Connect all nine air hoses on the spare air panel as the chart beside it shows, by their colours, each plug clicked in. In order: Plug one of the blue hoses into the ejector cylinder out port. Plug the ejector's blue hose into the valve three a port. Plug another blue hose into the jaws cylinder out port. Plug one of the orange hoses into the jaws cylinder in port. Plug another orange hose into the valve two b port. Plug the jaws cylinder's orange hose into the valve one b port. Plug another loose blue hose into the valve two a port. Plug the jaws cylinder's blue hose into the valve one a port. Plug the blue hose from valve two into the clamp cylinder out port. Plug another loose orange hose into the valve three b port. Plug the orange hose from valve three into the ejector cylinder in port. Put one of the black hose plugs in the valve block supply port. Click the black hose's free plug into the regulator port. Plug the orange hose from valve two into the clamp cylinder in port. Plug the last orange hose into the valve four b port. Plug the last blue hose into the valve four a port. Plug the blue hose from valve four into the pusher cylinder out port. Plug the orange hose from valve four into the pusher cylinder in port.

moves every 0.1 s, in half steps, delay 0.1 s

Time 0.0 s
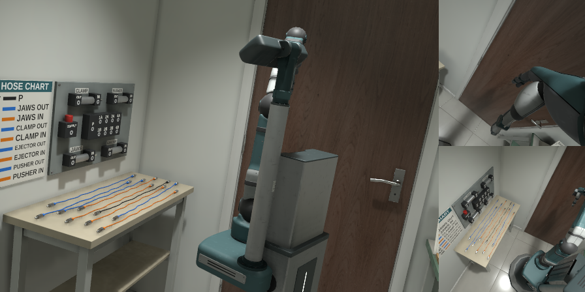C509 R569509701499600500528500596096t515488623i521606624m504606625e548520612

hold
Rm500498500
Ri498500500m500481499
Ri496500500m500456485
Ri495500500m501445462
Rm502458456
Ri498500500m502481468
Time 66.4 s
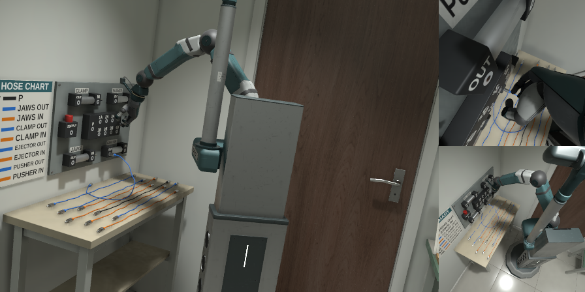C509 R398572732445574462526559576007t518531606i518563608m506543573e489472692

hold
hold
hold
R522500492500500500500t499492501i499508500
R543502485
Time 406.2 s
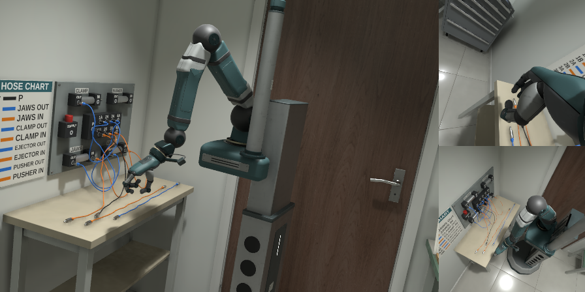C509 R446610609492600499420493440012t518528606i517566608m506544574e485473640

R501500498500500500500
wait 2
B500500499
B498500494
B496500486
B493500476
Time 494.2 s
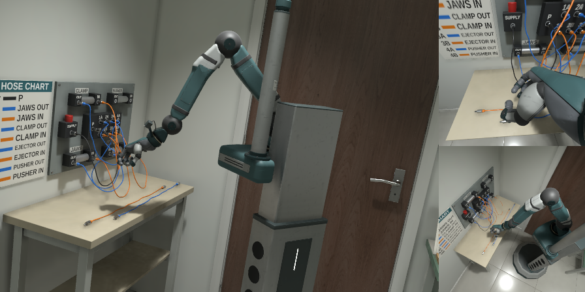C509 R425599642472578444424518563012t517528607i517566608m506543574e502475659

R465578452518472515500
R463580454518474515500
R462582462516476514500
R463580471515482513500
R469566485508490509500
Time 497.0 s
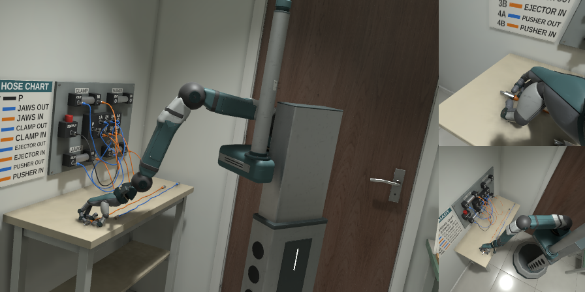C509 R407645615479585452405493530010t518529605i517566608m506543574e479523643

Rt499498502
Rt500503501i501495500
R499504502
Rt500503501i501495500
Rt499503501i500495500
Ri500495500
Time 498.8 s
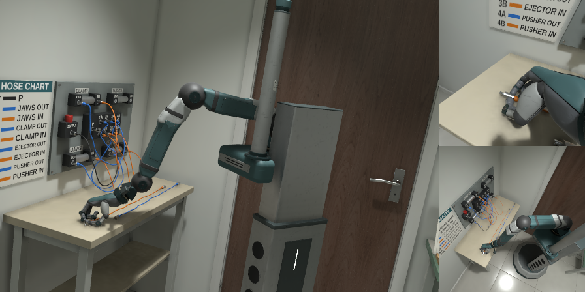C509 R407645615479585452405493530000t519534606i518556608m506543567e479523643

hold
Rm500497503
hold
Rm500498503
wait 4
R506492500
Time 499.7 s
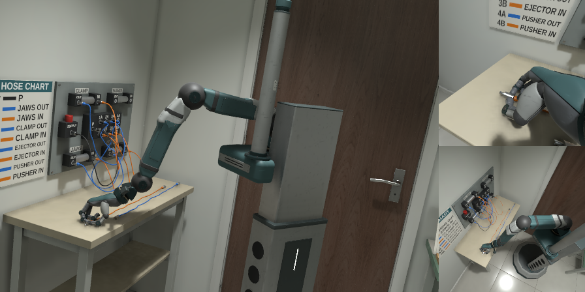C509 R407645615479585452405493530000t519534606i519556608m506537572e479523643

R515480501
R524462504
R536450512498502499500
R545440528495508496500
R550434544492514491500
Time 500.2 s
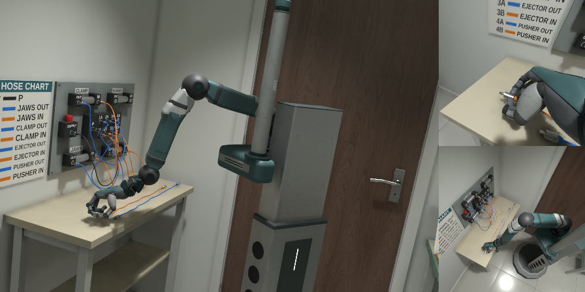C509 R415635618478585451406495533000t519534606i519556608m506537572e482510644

R552434560491520489500
R550438570488524485500
R549444575488528485500
R545448580488530485500
R539452585488532485500
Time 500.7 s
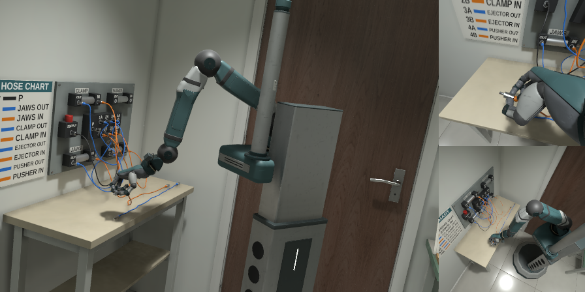C509 R428618637476582447416510554000t519534606i519556608m506537572e490490655

R536454586487532487500
R532458587489532488500
R530462588489534488500
R526464587489534490500
R524466586489534490500
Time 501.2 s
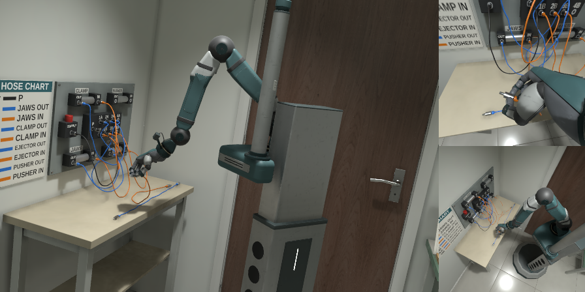C509 R436607659468578446438525574000t519534606i519556608m506537572e501476666

R519468587489534490500
R517468588488534492500
R514470589488534492500
R510470590490534492500
R505472590490534492500
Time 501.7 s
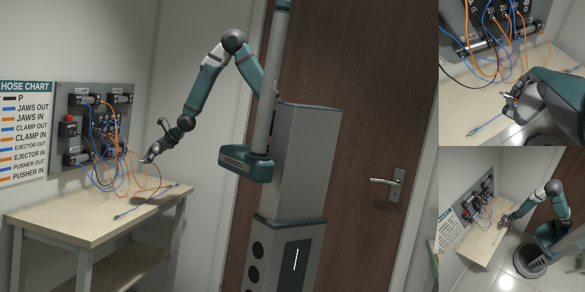C509 R440599679458575449464537585000t519534606i519556608m506537572e509470674

R503472592488534492500
R499474592487534494500
R493474595489534494500
R487474597489534494500
R478476596487534494500
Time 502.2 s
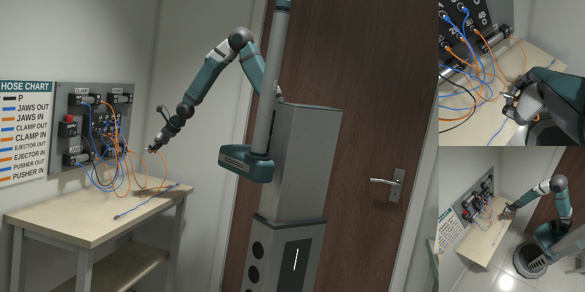C509 R438590706446573457498549587000t519534606i519556608m506537572e516467683

R468478597487534494500
R457478595487532494500
R445482589489528494500
R435486581489524496500
R428490569491520497500
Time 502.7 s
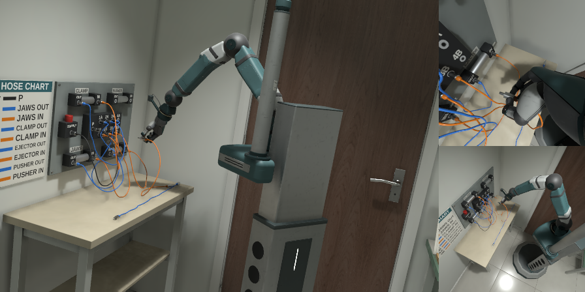C509 R424585730439571465525559577000t519534606i519556608m506537572e510475692

R427494554492514497500
R439496538
R456496525500502500500
R477498513
hold
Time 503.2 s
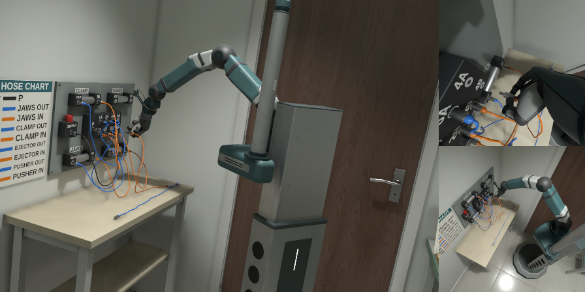C509 R409584740439571466531561573000t519534606i519556608m506537572e502485697

hold
hold
hold
hold
hold
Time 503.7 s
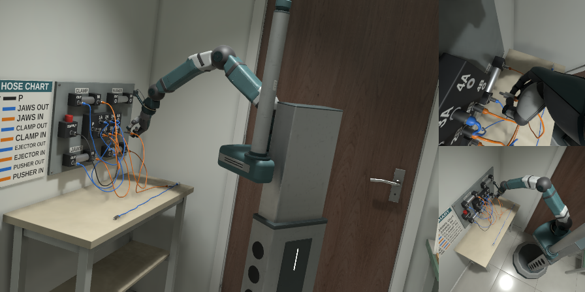C509 R409584740438571466530561573000t519534606i519556608m506537572e502485697

hold
hold
R488500504
R474502508500502500500
R469504511498502499500
R469502511
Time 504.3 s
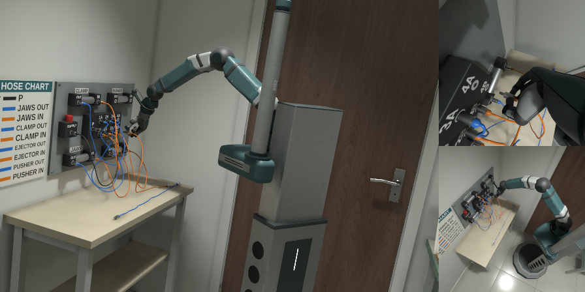C509 R406585741438571466531561573000t519534606i519556608m506537572e499489698

R476502509499502502500
R484500505
R488498504
R492500504
R495500503
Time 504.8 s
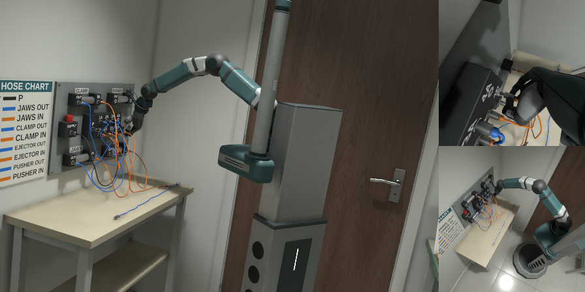C509 R400585743438571467531562572000t519534606i519556608m506537572e497492699

R496500501
R496500501
R495498503
hold
hold
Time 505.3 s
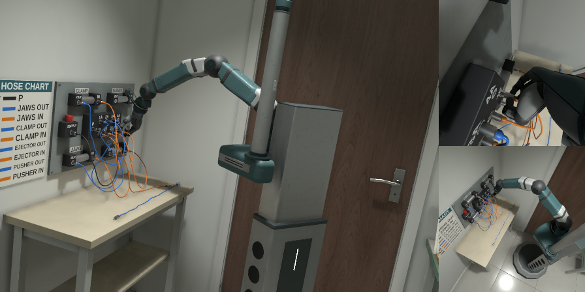C509 R399585743437571467531562572000t518534606i519556608m506537572e496494700

hold
Rt501510495i502488493m500500503
R498500499t500508497i501493496m500506502
R496500501t501516492i502486491m501505500
R492498499t502522487i502480485m501503497
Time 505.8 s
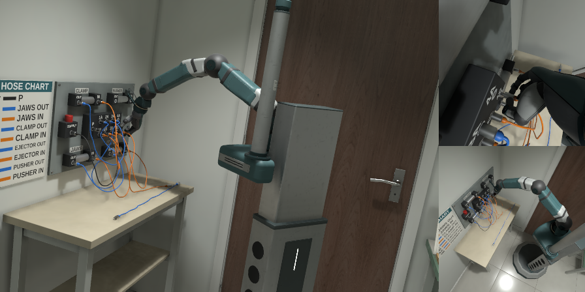C509 R399585744437571467532562572000t518534606i520557608m506540574e496494700

R491500501i504480486m500500497
R489500503m500500497
R486500504m500500497
Rm500500497
hold
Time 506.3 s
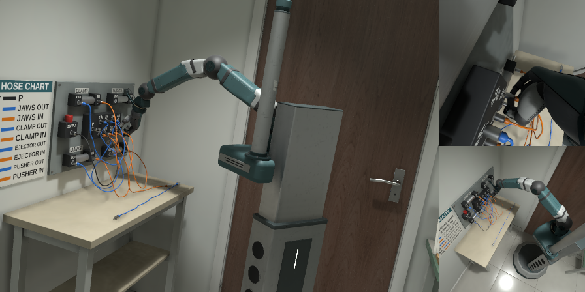C509 R398585744437571467532562572000t516535606i518557608m507542569e495496700

R496500499m500500497
R501500498
hold
Rm500501498
Rt503517490i504483489
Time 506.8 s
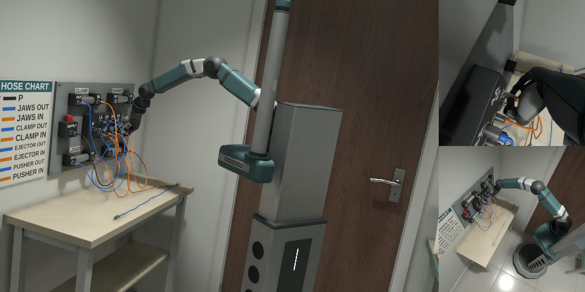C509 R398585744437570467531562572000t517535606i518557608m507542565e495495700

Rt503513493i503486492m500501498
Rt502509496i502491495
Rt500503499i500497499m500499500
R500498500t500499500i500501500m500499501
Rt500497500i500503500
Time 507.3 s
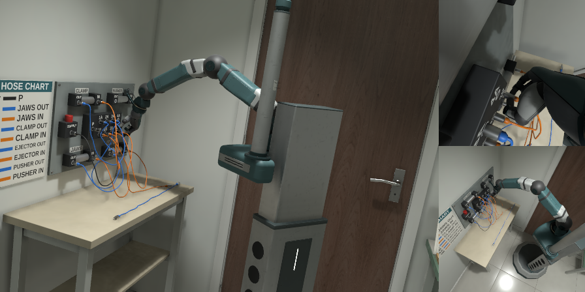C509 R398585744437570467531562572001t517534607i518558609m507542564e495495700

Rt500496499i500504499
hold
Rt500499500
Ri499502500m500501504
Rm500501506
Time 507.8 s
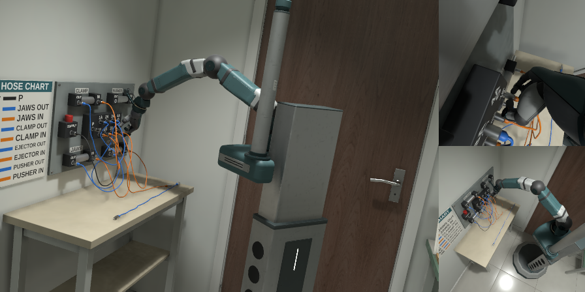C509 R398585744437571467531562572006t517531606i518562608m507542565e495495700

Ri500501500m500500506
Rm500501505
R507500498m500501504
R514502496t501500500
R516500497
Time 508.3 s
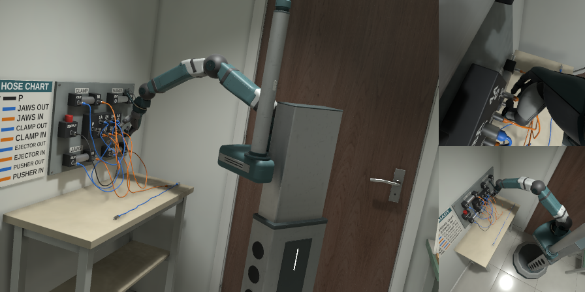C509 R399585743437570467531562572007t517531606i518563608m507543574e496494699

R514502496
R509500497
hold
hold
hold
R501502498t500505500i501495500
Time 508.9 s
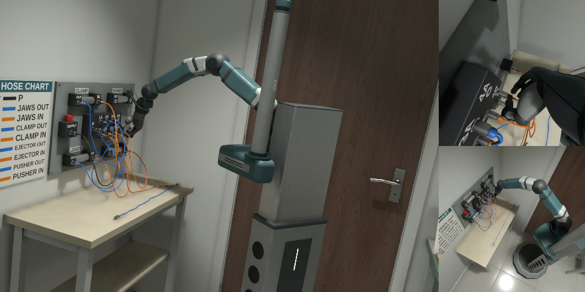C509 R401585743437571467531562572008t518531606i518563608m507543574e497492699

hold
R501502498i500495500
Ri500495500
R502498501t500497500i500497500
R500496500t500500499i500497498
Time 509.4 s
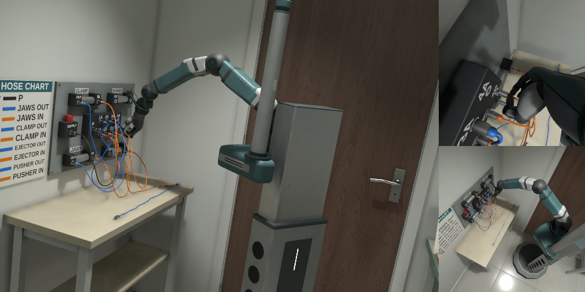C509 R401585742437571467531562572001t518534607i518557609m507543574e497492699

R496496501t500505497i501495496m500500497
R492498504t501509495i502492494
R492498504t501507496i501493496m500500497
R492496504500500500500t502508496i502491496m500500497
Rm500500497
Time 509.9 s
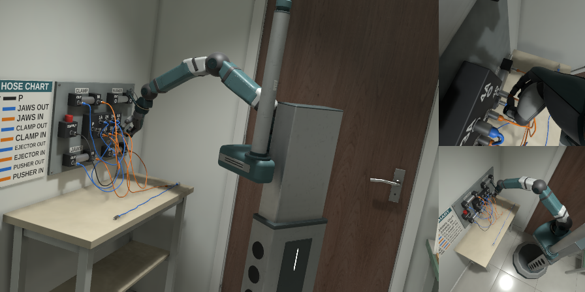C509 R401585743438571467532562572000t517535605i519556607m507543570e497492699

Rm500500497
Rm500500497
hold
Rm500500497
hold
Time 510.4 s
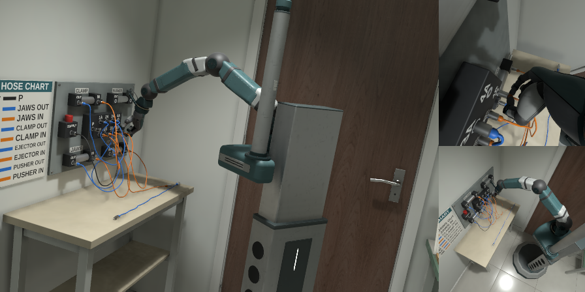C509 R401585743438571467532562572000t518535605i520556608m507543566e497492699

Rt502510496i501489494m500501498
R489496503t502515492i502484490
R484496503i501484489m500501499
R480494504t502516490m500501499
R478496503t504516491
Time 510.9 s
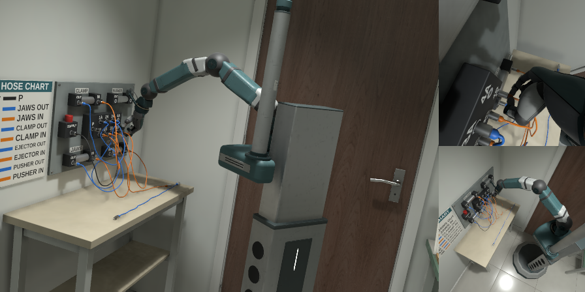C509 R401585743438571467532562572000t516536605i519556607m507545564e496493699

R477496505t503516491
R480498504
R486496504
R491498503
hold
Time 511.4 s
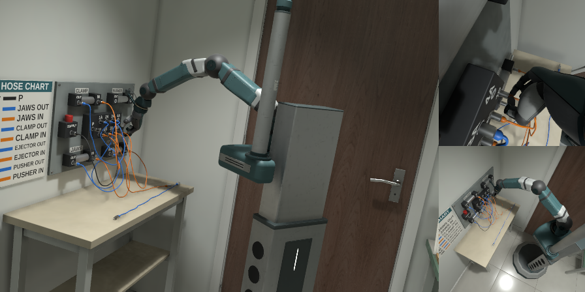C509 R400585743438571467532562572000t516536605i519556608m507545563e496494700

R491498501
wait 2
R498498499t503513492i503485491
R507498498t503511493i503487492
Rt502510494i502488493
R507498498i502489494
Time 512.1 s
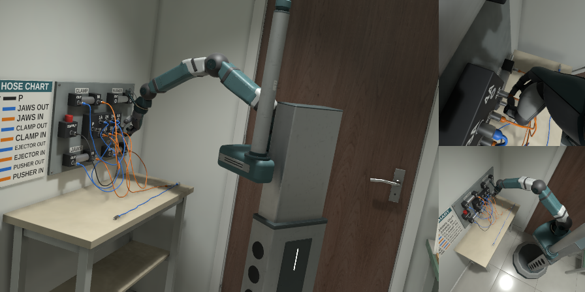C509 R400585743438571467532562572000t517536606i519556608m507545563e496493699

R504498499t501509495i501490494
hold
hold
hold
R491498503t502510494i502489493
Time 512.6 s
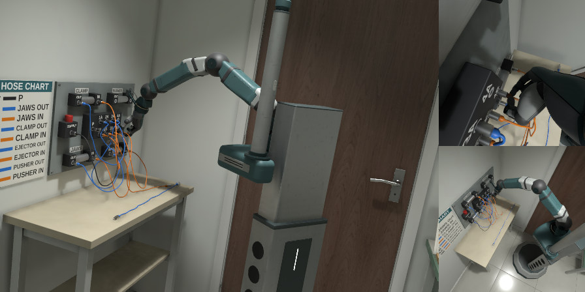C509 R401585743438571467532562572000t517536606i519555608m507545563e497492699

R480498504t503515491i503485490
R477498505
R475494506i500484489
R473494506
R470492502
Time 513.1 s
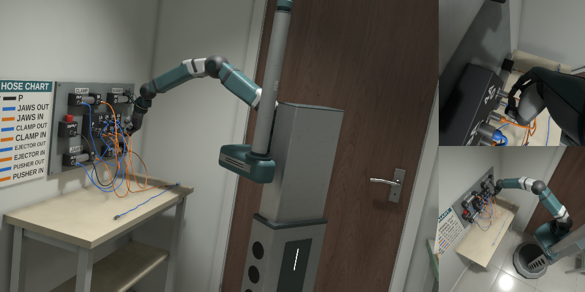C509 R400585743438571466532562571000t514536605i519556608m507545563e495495700

R468492502
R470494502
R472496503
R471500505
hold
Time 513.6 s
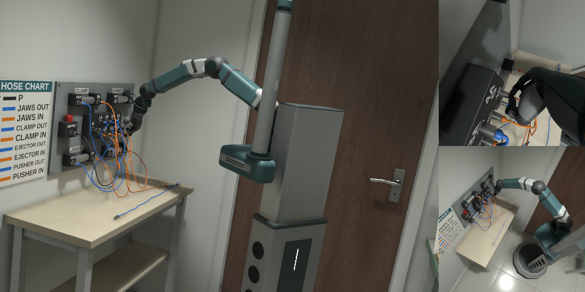C509 R399585743438571467533562571000t514537605i519557607m507545563e495495700

hold
R472498508
R473498510
R473494510
R472492509
R472494508
